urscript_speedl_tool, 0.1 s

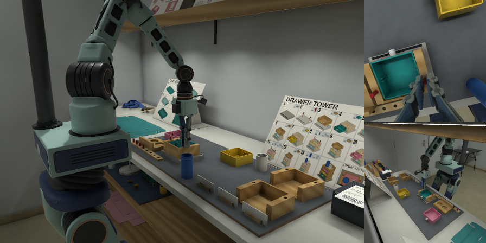R 9 373 1141, 0 100 1, 54 0 -84, 9. Base. Camera 466, 0 24 97, 100 1 0

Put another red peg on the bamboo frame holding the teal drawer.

speedl(in_tool([0.000, 0.000, 0.000, 0.00, 0.00, 0.00]), a=5)
rq_move(215)
set_base([0.000, 0.000, 0.00])
